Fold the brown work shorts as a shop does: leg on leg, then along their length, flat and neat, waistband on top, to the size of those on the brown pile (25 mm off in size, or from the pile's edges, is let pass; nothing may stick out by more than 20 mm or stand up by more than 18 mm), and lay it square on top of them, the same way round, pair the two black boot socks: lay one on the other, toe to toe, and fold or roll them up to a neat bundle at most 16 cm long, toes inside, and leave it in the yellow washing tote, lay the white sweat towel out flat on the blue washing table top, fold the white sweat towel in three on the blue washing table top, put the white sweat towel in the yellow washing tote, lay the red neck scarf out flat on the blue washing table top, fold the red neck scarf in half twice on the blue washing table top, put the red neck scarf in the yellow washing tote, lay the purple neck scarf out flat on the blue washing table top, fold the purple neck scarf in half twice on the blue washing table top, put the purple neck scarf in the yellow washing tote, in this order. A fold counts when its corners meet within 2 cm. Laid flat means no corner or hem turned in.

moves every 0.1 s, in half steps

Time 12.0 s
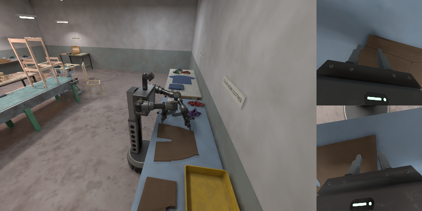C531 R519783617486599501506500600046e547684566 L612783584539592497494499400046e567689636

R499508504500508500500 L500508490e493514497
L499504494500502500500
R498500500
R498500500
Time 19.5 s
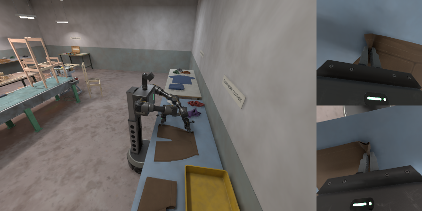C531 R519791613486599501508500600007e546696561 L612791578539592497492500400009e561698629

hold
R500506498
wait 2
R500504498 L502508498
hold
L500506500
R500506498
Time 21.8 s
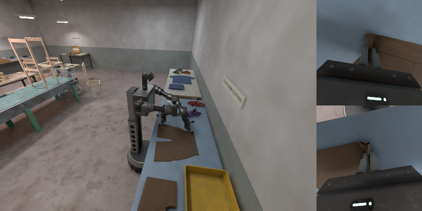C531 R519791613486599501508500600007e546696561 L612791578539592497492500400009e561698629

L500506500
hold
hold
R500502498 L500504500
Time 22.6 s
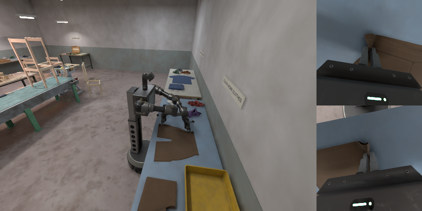C531 R519789612485599503508498600006e547695559 L612790578539592495492498400009e562698631

R499466494509500503495 L502474498494502499500
R498458490509502505500 L499470494493502497500
R500452486511502504500 L501466492491500497500
R499448484511500504500 L498466488491502497500
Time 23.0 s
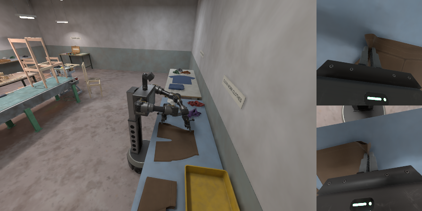C531 R519780610483598511509491599004e547690550 L612783577541591490491493401009e566694635

R497446478511500506500 L500464488489502498500
R496448474511500506500 L499464484489502498500
R497450470513500504500 L499466484491502497500
R497452468513500504500 L499468480491502497500
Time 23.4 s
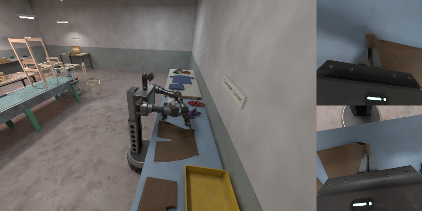C531 R518769605480596519509483598004e546683537 L612776573542589483489487401009e569689639

R496454464511502506500 L499470478491502497500
R496456460511502506500 L498470476491502497500
R498460460511500504500 L498472476491502497500
R497462458511500504500e470472426 L498472474491502497500
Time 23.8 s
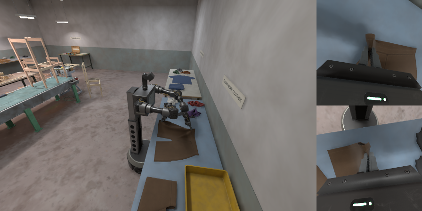C531 R518760596477594527511475596004e542678521 L611770568543587477487481403009e569686640

R497464456509500505500 L498474472491502497500
R494464452509500505500 L498476472491502497500
R494468452511500504500 L498480472491500497500
R496470450511502504500 L497480470491500497500
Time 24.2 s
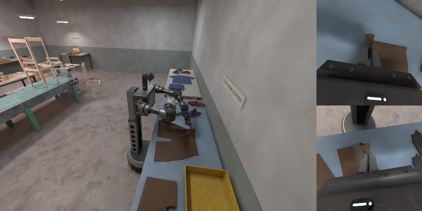C531 R517753587475591533512469594004e534674506 L611765563545585472487475404009e569684639

R496472448511502504500 L499480468491502497500
R496476450509500505500 L497482468491502497500
R497480454509500505500 L498484472491502497500
R498482460507500503500 L498486476493502497500
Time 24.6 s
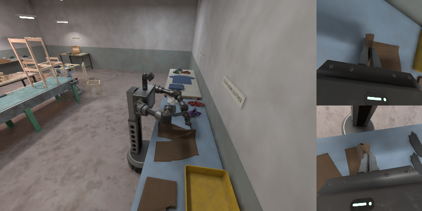C531 R516748576473588539513463592004e523672492 L610762556546582467485470406009e568684637

R496486464507500503500 L501490480496502499500
R497490470505500503500 L499492482496500499500
R498492476 L498494486496500499500
R500494486502500502500 L498496490
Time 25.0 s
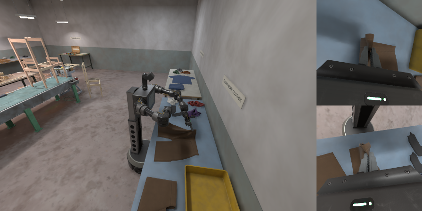C531 R516746570472586542514460591004e515672484 L610760553546581464484468407009e567684635

R499496492
hold
L500500500
hold
hold
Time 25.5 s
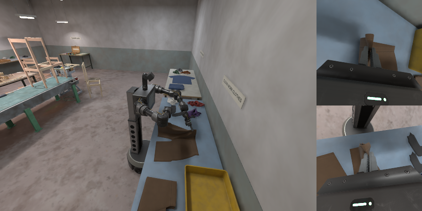C531 R515745570471586542514460591004e514672483 L610760552546581464484468407009e567684635

hold
hold
hold
L500498502
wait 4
R500500500
L502500502
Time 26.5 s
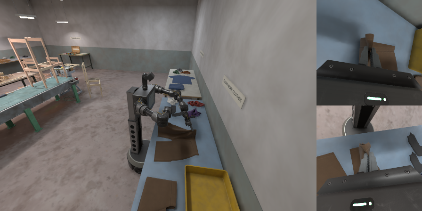C531 R516745570471586542514460591004e514672483 L610760552546581464484468407009e567684635

R500500502 L503500506 B500500499
B500500497
L501500504 B500500495
R502500502 L501498504500498500500 B500500494
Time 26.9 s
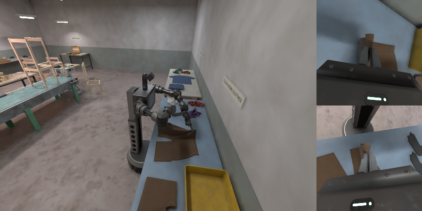C531 R515745569472586543515460590004e513672483 L610760552546581464483468407009e568684635

R503500504502498500500 L503498508 B500500493
R503500506 L506500511500498500500 B500500492
R503498508500496500500 L506500515500498500500 B500500491
R506498509 L507500517500496500500 B500500490
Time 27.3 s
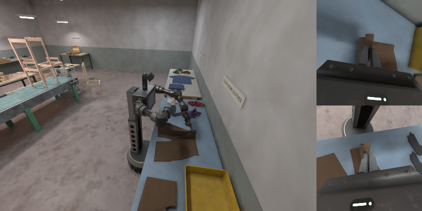C531 R515745569472586543515460590004e511672482 L609760550545581463483468407009e569683634

R507500509500496500500 L509498521 B500500489
R507500509500496500500 L510500523500496500500 B500500488
R507500509500496500500 L510500525500496500500 B500500486
R508500511500496500500 L512500526500494500500e511494518 B500500485
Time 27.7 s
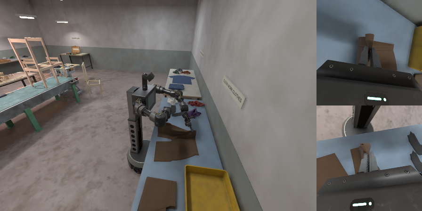C531 R514745568472586543516460590004e509672483 L609760549545581463482468407009e571683633

R508500511500494500500 L513498528500494500500e513492520 B500500484
R510498513500494500500e519490515 L515498532500494498500e514492522 B500500484
R512498514500494500500 L516500536500494500500 B500500482
R513500516500494500500 L518500538500494500500 B500500481
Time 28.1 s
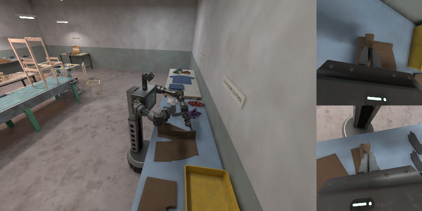C531 R514745568473586543517460590004e506670483 L608760548545581463481468407009e574682632

R513500516500494500500 L516502540500492500500 B500500481
R513500516500492500500 L519500542500492500500 B500500480
R513500518500492500500 L519498544500492500500 B500500480
R515500520500492500500 L521500545500492500500 B500500479
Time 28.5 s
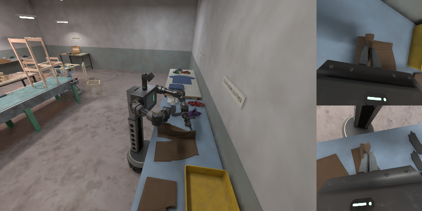C531 R514746567473586543517460590004e502670484 L608760547545581462481468407009e578681631

R515498520500492500500 L521500545500492500500 B500500478
R515498518502492500500 L521500545500492500500 B500500477
R515500518502492500500 L522500547500492500500 B500500477
R517500520500492500500 L522500551500490500500 B500500476
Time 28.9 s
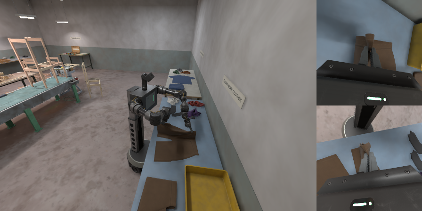C531 R513745567473586544518460590004e498670486 L607760546545581462480467408009e583681630

R518500521500490500500 L523498553500490500500 B500500476
R518498523500490500500 L525498553500490500500 B500500475
R518500523500490500500 L525500553500490500500e518490536 B500500475
R518500521500490500500 L525500555500490500500 B500500475
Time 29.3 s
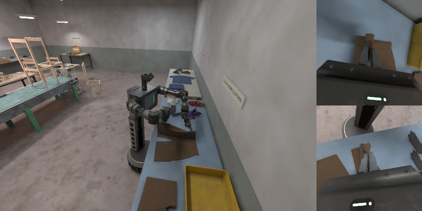C531 R513745567473586544518460590004e494669488 L607760545544581461480467408009e587680628

R518500521500490500500 L525500555500490500500 B500500475
R518498523500490500500 L527500556502490500500 B500500475
R520500523500490500500 L527500556500490500500 B500500475
R520500523500490500500 L527498556500490500500 B500500475
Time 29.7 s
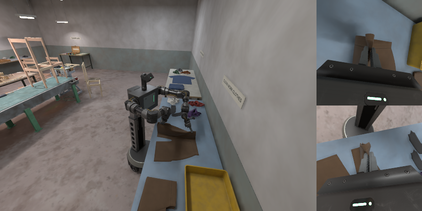C531 R513745567473586544518460590004e491669491 L607760545544581461479467408009e591679627

R520500523500490500500 L525500557500490500500 B500500475
R520498523500490500500 L525500557500490500500 B500500475
R518498521500490500500 L527500556500490500500 B500500475
R518500521500490500500 L527500556500490500500 B500500475
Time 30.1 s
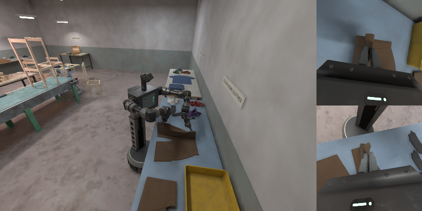C531 R513745567473586544518460590004e487668494 L607760545544581461479467408009e596679625

R518500521500490500500 L525500555502490500500e512490537 B500500476
R518500523500490500500e527488528 L525500555502490500500 B500500477
R518498521502490500500 L525498553500488500500 B500500477
R520498521502492500500 L527498554500488500500 B500500477
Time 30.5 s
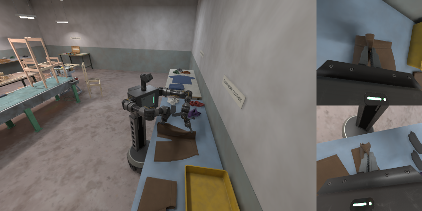C531 R513745567473586544518459590004e484666498 L607760545544581462480467408009e599678623

R518500521500492500500 L525500553500490500500 B500500477
R517500520500492500500 L524500551500492500500 B500500479
R517500520500490500500 L524500549500492500500 B500500479
R518500521500490500500 L522500549500492500500 B500500480
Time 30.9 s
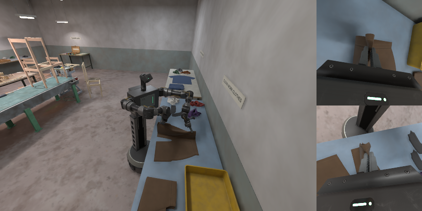C531 R513745567473586544518460590004e482665502 L607760545544581462480467408009e602678622

R515500520500492500500 L522500547500490500500 B500500481
R513500518500492500500 L521500545500490500500 B500500482
R513498518500492498500 L519500542500492500500 B500500482
R513498516500492500500 L519500542500494498500e509490531 B500500483
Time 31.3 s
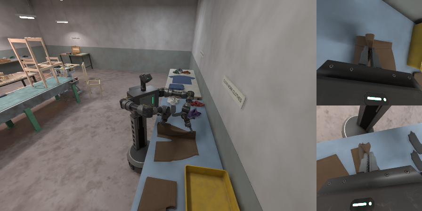C531 R513745567473586544518460590004e480665505 L607760546544581462480467408009e604678621

R515500516500494500500 L518498540500494498500e511494529 B500500484
R513500516500494500500 L518498538502492500500e506496525 B500500486
R512500514500494500500 L518500538502492500500 B500500487
R510500513500494500500 L516500534500494500500 B500500488
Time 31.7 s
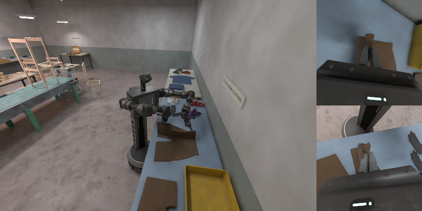C531 R514745568473586544517460590004e479664509 L608760547545581462481468407009e606677620

R510500513500494500500 L515500530500494500500 B500500488
R508500513500494500500 L512500526500494500500 B500500489
R508500511500496500500 L510498525 B500500491
R507498509500496500500 L510498525500496500500 B500500492
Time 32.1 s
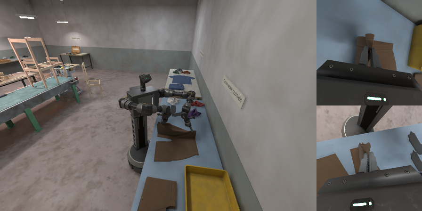C531 R514746568473586543517460590004e478663512 L608760548545581463481468407009e607677621

R507498509500496500500 L512500522500496500500 B500500493
R505500507500496500500 L509500519500496500500 B500500494
R505500505 L506500515 B500500496
R503500506502498500500 L506498513500498500500 B500500497
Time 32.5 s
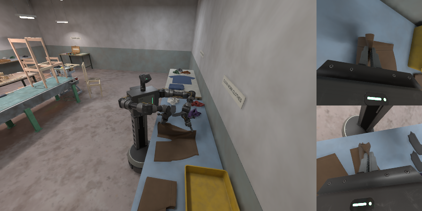C531 R514745568472586543516460590004e478663514 L609760549545581463482468407009e608677621

R503500506 L506500511500498500500
R503500504500498500500 L503500508500498500500
R503498504 L501500506
L501498506
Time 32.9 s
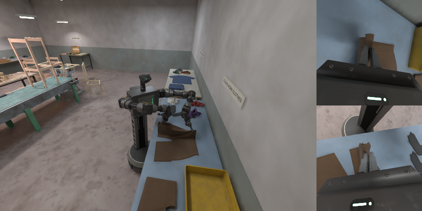C531 R515745569472586543515460590004e479663515 L609760551546581463483468407009e609677623

hold
hold
L500500500
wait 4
R500498498 L500498498
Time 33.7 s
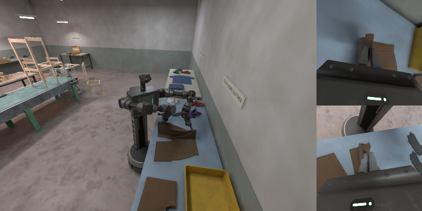C531 R515745569472586543515460590004e479663515 L610760551546581463483468407009e609677623

R499494494 L500496498502500500500
R498490490500500498500 L499494494504498499500
R498486486502500498500 L499492492504498499500
R497480480502500498500 L498490488506498501500
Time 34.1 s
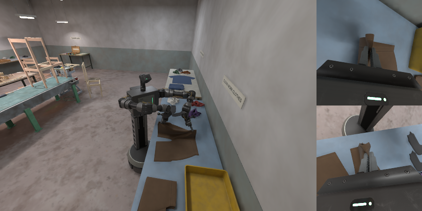C531 R515744567473586543515460590004e478661513 L609759550546582465483469406009e608676621

R498476474501500496500 L500490486508498501500
R497472468501500496500 L499486480510496500500
R496470460501502496500 L499486478512496502500
R495468454501502494500 L498486474514496502500e479472447
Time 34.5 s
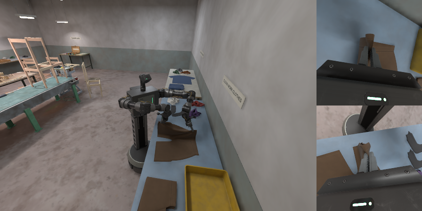C531 R515738561476587544514459590004e473657510 L609757547546585472486476404009e606673613

R496470450503500493500 L498486472516496501500e472460436
R495474446503500493500 L497486468516496499500e467458434
R495478444503502493500 L497490468516496501500e463464433
R495480444505502493500 L499494468516496501500
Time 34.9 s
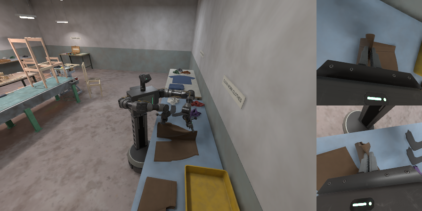C531 R514733550480587545513456589004e466653505 L609755540545588483489487401009e599666600

R495484444505502493500 L499492466516496501500
R495486444505502493500 L497496466514496502500
R495488444505502495500 L496496464514496502500
R495492442507502495500 L497498466516496501500e454496439
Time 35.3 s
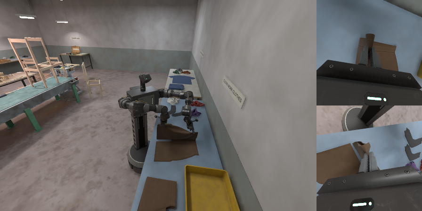C531 R513730538485586549512452587004e460651501 L608754533544589495492498400009e592665589

R495496442507502495500 L497498466514496502500e447490436
R495502444505502495500 L497500466514496500500
R494506450503500495500 L497502468512498500500
R495510458504500497500 L498506474510498500500
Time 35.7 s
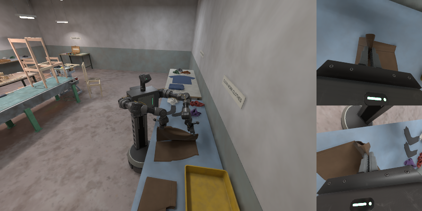C531 R512730527489584553511448585004e456651498 L608754526544590505494509401009e582665576

R498510464504502497500 L499506480508498501500
R500510472 L499506484506498499500
R499508478502500498500 L498504488506500499500
R498506486 L498502490504500499500
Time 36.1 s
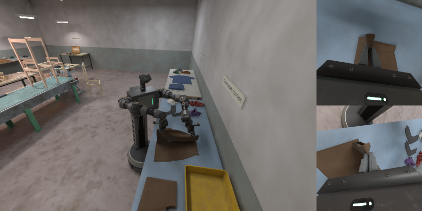C531 R511732520491583555511446584004e456652497 L607755522543590511495514401009e575668570

R497504492502500500500
hold
R500498500
L500500500
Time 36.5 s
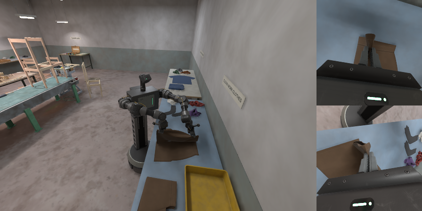C531 R511732519491583555510446583004e455653497 L607755522543589511495515401009e574669569

hold
hold
R500500500
hold
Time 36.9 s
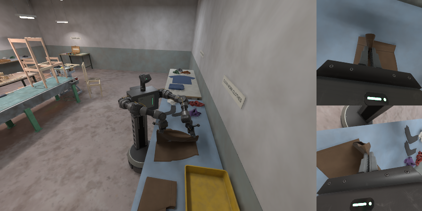C531 R511732519491583555510446583004e456653497 L607755522543589511495515401009e574669569

hold
hold
L498498500
R496498503 L496498501
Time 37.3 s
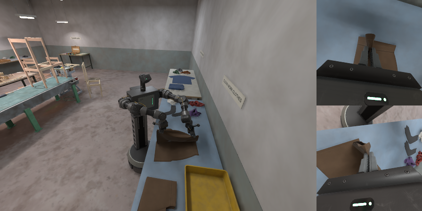C531 R511732519491583555510446583004e456653497 L607755522543589511495515401009e574669569

R495498507 L495500505 B503500500
R493500509 L494500511 B506500500
R492500511 L494500513 B508500500
R490500514 L492500515 B509500500
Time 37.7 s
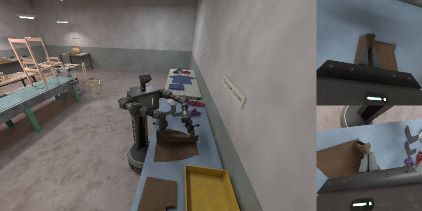C531 R511732519491583555510446583004e455653494 L607755522543589511495514401009e577668568

R487500520 L487500518 B511500500
R484500525 L483500523 B513500500
R484498525 L484500525 B514500500
R484498525 L484500525 B514500500
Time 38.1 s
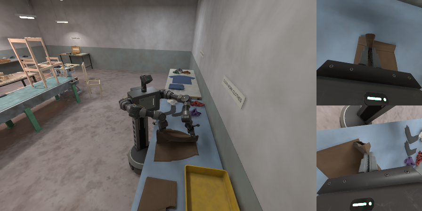C531 R511732519491583555510446583004e454654487 L607755522544589511495514401009e583667567

R482500527 L482500527 B515500500
R480500527 L482498529 B516500500
R482498527 L482498527 B516500500
R482500525 L482500527 B516500500
